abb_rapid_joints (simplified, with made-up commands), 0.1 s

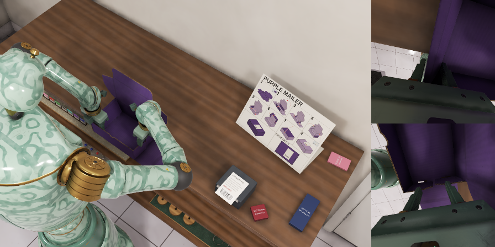R joints 54 31 -75 99 89 -96 2, 412 -100 81, 0 16 -99, 100 2 1, 58. L joints 68 31 -107 102 83 -80 104, 359 122 24, 0 0 -100, -1 -100 0, 38. Torso joints 424. Base. Camera -211 -731 1493, 46 32 -83, 59 -80 2
T_ROB_R: MoveAbsJ [53.7,31.4,-74.7,99.5,88.9,-96.2,1.7], v10, fine, tool0;
T_ROB_R: g_MoveTo 58.3;
T_ROB_L: MoveAbsJ [68.4,30.5,-107.2,102.4,82.6,-79.6,103.6], v10, fine, tool0;
T_ROB_L: g_MoveTo 37.9;
Set_torso [424.3];
Set_base [0.0,0.0,0.0];

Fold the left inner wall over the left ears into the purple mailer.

T_ROB_R: MoveAbsJ [53.3,31.0,-74.8,98.6,88.3,-95.8,1.2], v40, fine, tool0;
T_ROB_R: g_MoveTo 58.7;
T_ROB_L: MoveAbsJ [68.0,31.1,-107.2,102.1,82.3,-79.0,102.6], v40, fine, tool0;
T_ROB_L: g_MoveTo 25.9;
